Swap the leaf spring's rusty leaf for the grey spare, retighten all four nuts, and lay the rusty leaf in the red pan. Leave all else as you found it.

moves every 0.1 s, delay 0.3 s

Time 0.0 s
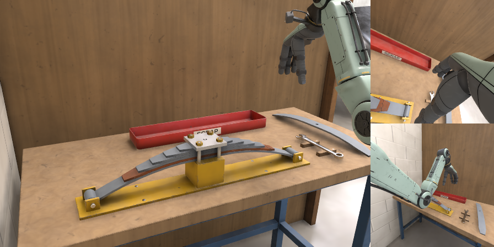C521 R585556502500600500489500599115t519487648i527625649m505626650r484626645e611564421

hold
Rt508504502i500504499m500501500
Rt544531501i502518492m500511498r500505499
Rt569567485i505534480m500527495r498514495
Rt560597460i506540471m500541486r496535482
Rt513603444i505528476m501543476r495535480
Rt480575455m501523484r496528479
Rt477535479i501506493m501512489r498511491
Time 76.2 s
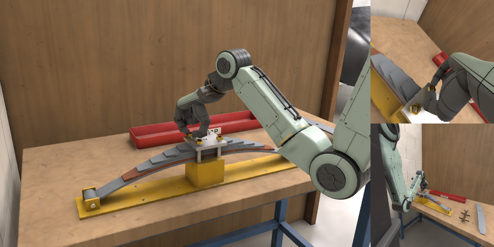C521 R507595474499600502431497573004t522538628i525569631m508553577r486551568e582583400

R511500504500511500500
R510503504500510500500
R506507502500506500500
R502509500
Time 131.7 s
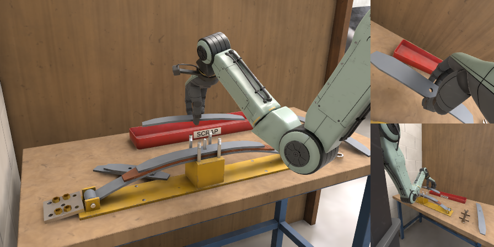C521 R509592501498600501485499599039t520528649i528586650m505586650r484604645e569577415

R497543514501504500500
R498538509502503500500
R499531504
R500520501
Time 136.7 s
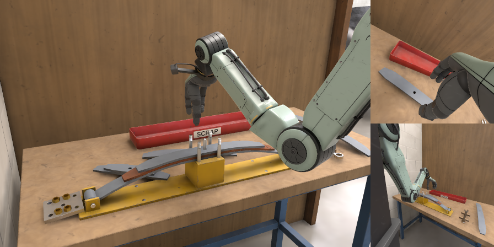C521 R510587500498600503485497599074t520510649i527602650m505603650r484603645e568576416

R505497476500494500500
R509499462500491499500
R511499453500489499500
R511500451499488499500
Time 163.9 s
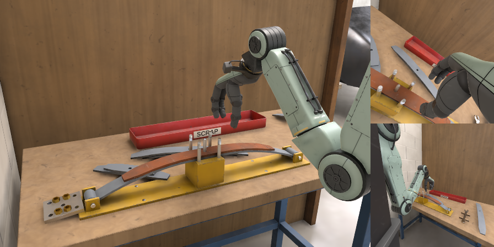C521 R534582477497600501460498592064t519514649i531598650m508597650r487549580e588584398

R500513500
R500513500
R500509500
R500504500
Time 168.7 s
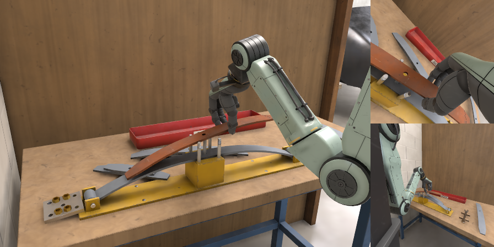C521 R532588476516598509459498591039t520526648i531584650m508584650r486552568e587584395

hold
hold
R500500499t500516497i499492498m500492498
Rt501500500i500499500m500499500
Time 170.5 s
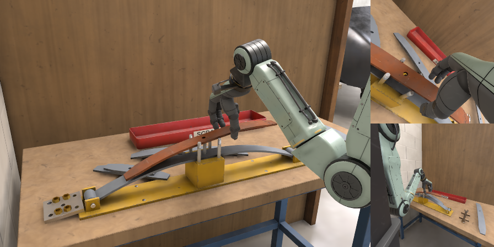C521 R533590476513599508459499591065t519514648i531598650m508598650r486549578e588584395

R492489497
R484493494500500499500
R476498490
R469500486500500498500
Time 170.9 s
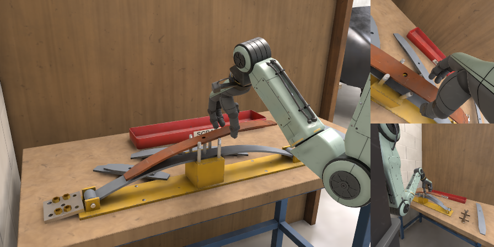C521 R532588476513599508459498591065t519514648i531598650m508598650r486548579e586584396

R470501487500501498500
R477501490
R486501494
R495500498
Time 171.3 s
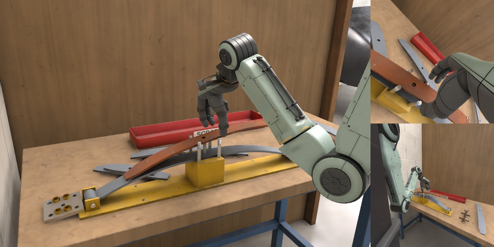C521 R521587471516598508459499591065t519514648i531598650m508598650r486548579e580583398

hold
hold
R500500500
R500504500500500499500t500504500i500497500m500497500
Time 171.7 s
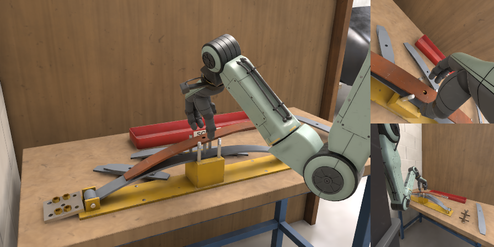C521 R516587469516598508460500592065t519514648i531598650m508598650r486548579e578583398

R501511500t500505500i500495500m500495500
R502515500t500505500i500495500
R502516500t500504500i500495500m500495500
R501511500t500504500i500494500m500495500
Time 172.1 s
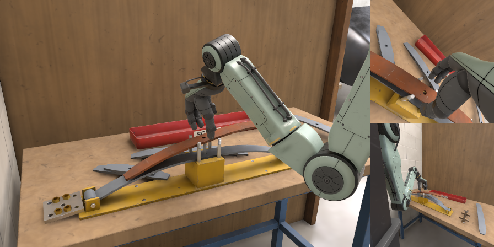C521 R516588469517598508460500592062t519516648i531596650m508597650r486548579e579583398

R500505499i500494499m500495500
Rt500503500i500494499m500495500
R500500500t500504500i500495500m500495500
Ri500501500m500495500
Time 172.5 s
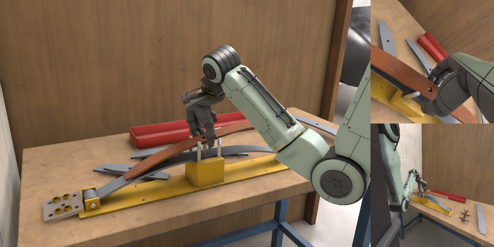C521 R516594469517598507460500592050t520521648i531589650m508590650r486548579e581583396

Rt500504500m500501500
Rt499500500i500499500m500499500
Rt501510498i499492499m500494498r500500499
Rt502521495i499486498m500487496r500500496
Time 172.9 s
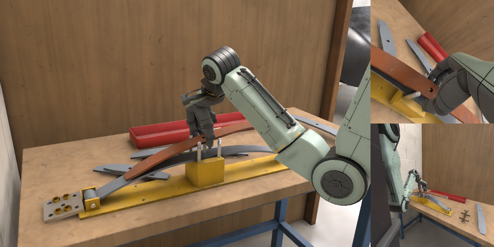C521 R516594469517598508460500592044t520525649i531588650m508587650r486548579e581583396

Rt503529492i498484496m499484495
Rr500500496
Rt502529492i499484496m499485495r500500497
Rr500500497
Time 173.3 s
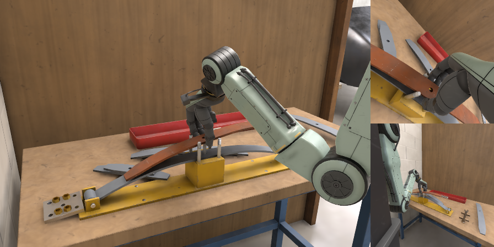C521 R516594469517598508460500592040t520527648i531585650m508585650r486548576e581583396

Rr500501497
hold
Rr500501497
hold
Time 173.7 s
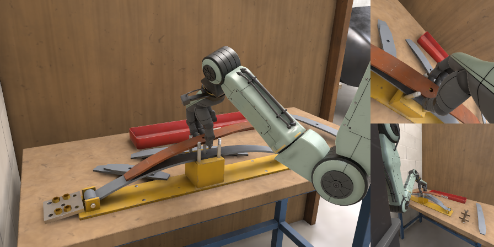C521 R516594469517598508460500592039t520527648i531585650m508585650r486549572e581583396

Rr500501497
hold
hold
R500496500i498484496r500502499
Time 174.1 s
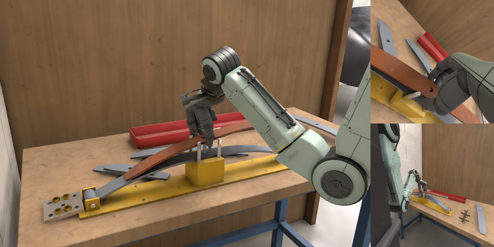C521 R516594469517598508460500592039t519527648i531585650m508585650r486550569e581583396

R500493500
R500490500500500501500
R500486500
R500482500
R500479500
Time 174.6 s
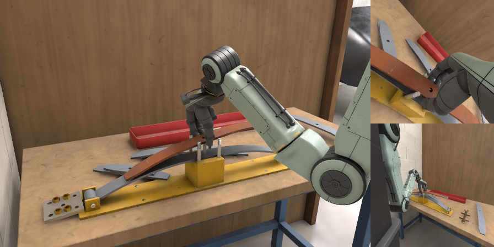C521 R516594469517598507460500592039t520527648i531585650m508585650r486552567e581583396

R499476500
R499479499
R500487499
hold
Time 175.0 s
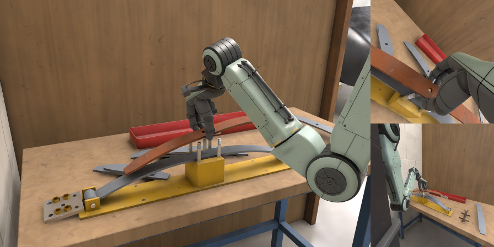C521 R516587469516598507460500592039t520526648i531585650m508585650r486552567e577582399

hold
hold
R499490499
R498483497
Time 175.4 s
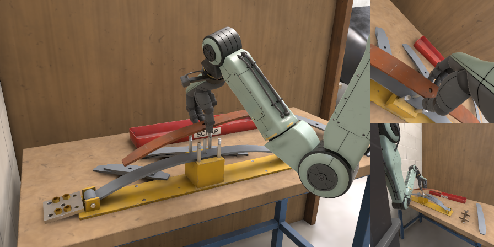C521 R516584469516598507460500592039t520526648i531585650m508585650r486552567e576582400

R495482490499500501500
R491487483499500502500
R487494477499500503500
R485500473498500503500
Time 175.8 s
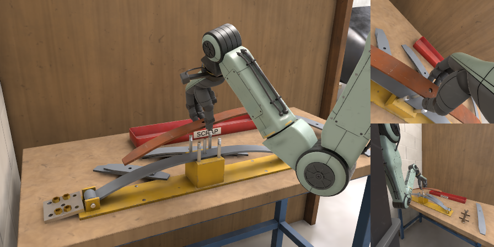C521 R515580468516598507460500592039t520526648i531585650m508585650r486552567e573581401

R483503467497500504500
R480504463497499505500
R479505461497499505500
R479505462497500505500
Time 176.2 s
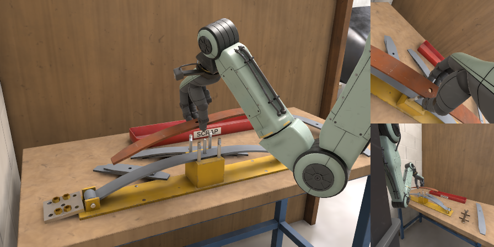C521 R509580457512599505460500592039t520526648i531585650m508585650r486552567e573582397

R482505467497500504500
R486506474498500503500
R491510483498500503500
R494514489
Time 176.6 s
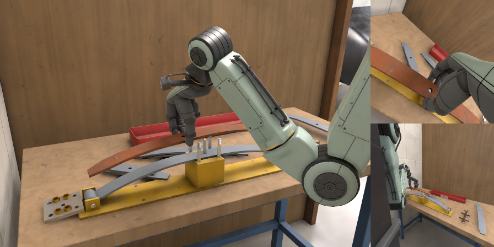C521 R500583440505600501459501591039t520526648i531585650m508585650r486552567e574583392

R498518494
R499520497
R500523498
R500525499
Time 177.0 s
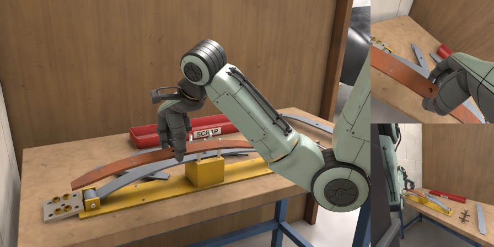C521 R495590433502600499459502591039t520526648i531585650m508585650r486552567e578583390

R501531500
R501535500
R502532500500500501500
R501524500
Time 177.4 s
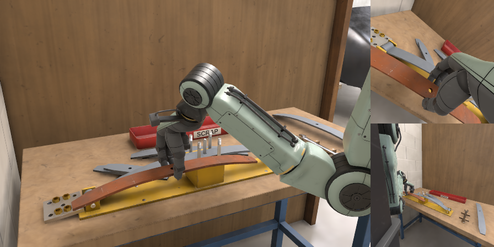C521 R495603432502600499459502591039t520526648i531585650m508585650r486552567e585585388

R501515500
R501508500
R501504500
R501503500
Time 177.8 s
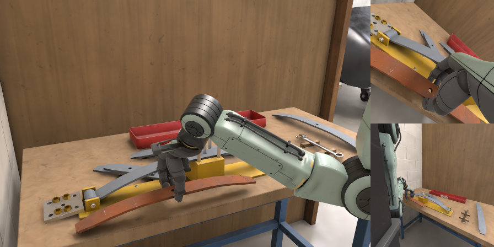C521 R495617432502600499459502591039t520526648i531584650m508585650r486552567e590585386

R500501500
hold
hold
R500497500
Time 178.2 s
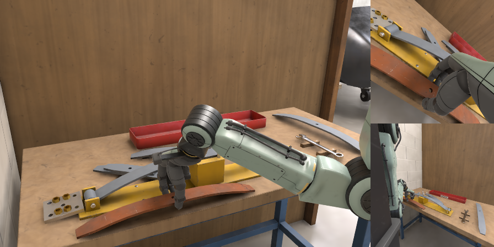C521 R495620433501600499459502591039t519526648i531584650m508585650r486552567e591585386

hold
hold
hold
hold
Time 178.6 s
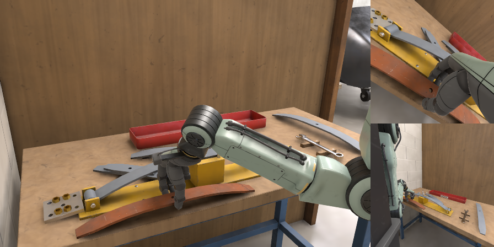C521 R495620433501600499459502591039t519526648i531584650m508585650r486552567e591585386

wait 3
R501500500t501521495i499489498m500490497
Rt500506499i500497499m500497499
R501499499t500499500i500501500m500501500
hold
Rt500499500i499500500m499500500
Ri500501500m500501500
Rt500497500i500503500m500503500
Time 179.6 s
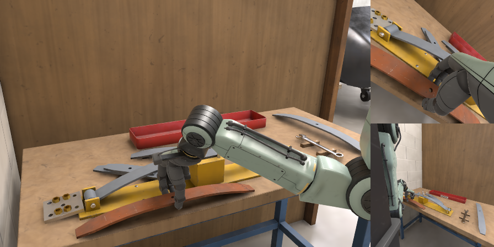C521 R495620433501600499459502591043t519525649i531586650m508587650r486552567e591585386

R500500500t500493500i500507500m500507500r500498504
Rt500491500i500510500m500509500r500499506
Rt500490500i500511500m500510500r500499506
Rt500491500i500509500m500509500r500499507
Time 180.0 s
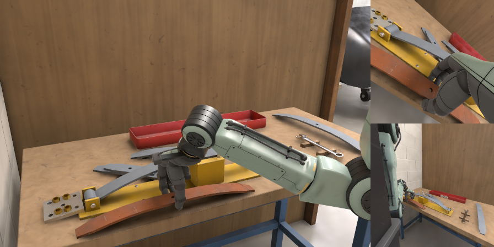C521 R495620433501600499459502591050t519522649i531590650m508590650r486552568e591585386

hold
Rm500506499r500498505
Rm501505499
Rm501505499
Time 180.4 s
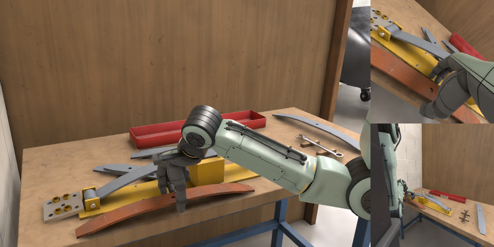C521 R495620432501600499459502591071t519511649i531602650m508599650r486550577e591585386

Rm501506500
Rm500506500
hold
R499496502
R499488502m500505499
R499476502
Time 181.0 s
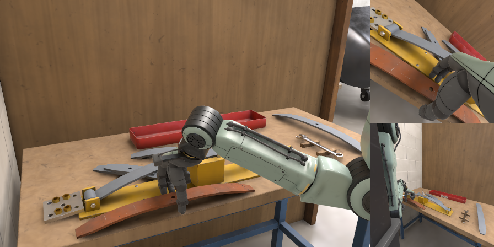C521 R495621432501600499459502591074t519509649i531602650m508602650r486548579e591585386

R499460502m500506499
R500450501m500500501
R500450500m500497501
R501454501m500496501
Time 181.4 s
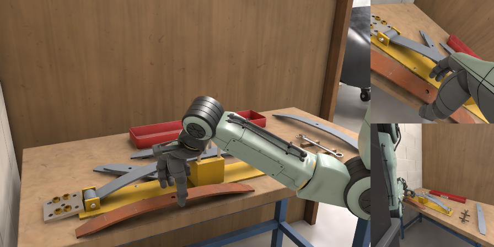C521 R495610433501600499459501591076t519509649i531602650m508607649r486548579e588585387

R506460505500501499500m500497500
R512467511500504499500
R520477519500506500500
R529486528500509500500
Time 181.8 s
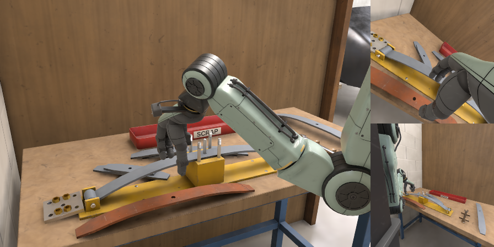C521 R496590434501600499460501592075t519509649i531602650m508603650r486548579e579584390

R539493536500512499500
R545497542500514499500
R548499545500515500500
R549501545501515500500
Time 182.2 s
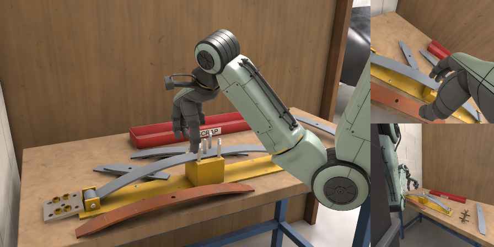C521 R509583445501600499473502596074t519509649i531602650m508603650r486548579e579583393

R549501545501515499500
R549502545501515499500
R548505545501515499500
R548508545501515499500
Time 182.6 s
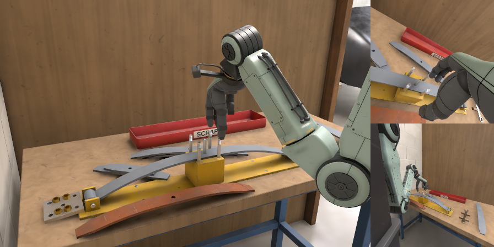C521 R530583465500600498495502600074t519509649i531602650m508603650r486548579e584584396

R548509545502515499500
R548510544502514499500
R549510545501515499500
R548510545501515499500
